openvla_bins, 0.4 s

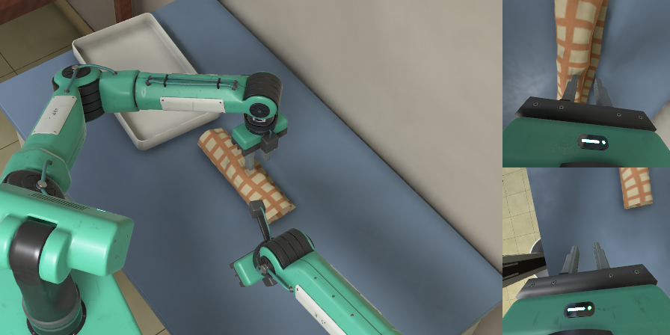R -7 181 1573, -33 18 93, 82 -44 37, 29. L 14 -17 1807, -4 60 80, 81 -44 37, 32. Camera 1503, 4 -59 -81

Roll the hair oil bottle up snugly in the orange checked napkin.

128 128 129 128 128 128 68 136 118 124 129 127 128 67
